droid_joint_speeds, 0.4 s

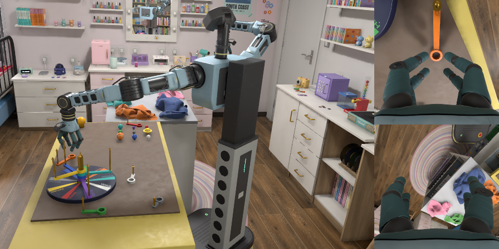R joints 13 130 -7 102 -50 90 95, 353 -443 371, 0 0 -100, 0 100 0, 112, tips 19 -66 131, 19 66 131, -19 66 131, -19 -66 131. L joints 62 83 -79 57 -84 74 -9, 370 660 70, 0 0 -100, 95 31 0, 28, tips 19 22 131, 19 -22 131, -19 -23 131, -19 22 131. Torso joints 726. Base. Camera -990 1397 766, 62 -70 -36, -74 -67 5

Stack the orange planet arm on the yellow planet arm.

[0.00, 0.00, 0.00, 0.00, 0.00, 0.00, 0.00, 0.00, 0.000, 0.000, 0.000, 0.000, 0.000, 0.000, 0.000, 0.000, 0.000, 0.000, 0.000, 0.000, -0.07, -0.05, -0.03, -0.05, 0.05, -0.10, -0.03, 0.75, 0.000, 0.000, 0.000, 0.000, 0.000, 0.000, 0.000, 0.000, 0.000, 0.000, 0.000, 0.000, 0.000, 0.000, 0.000, 0.000]
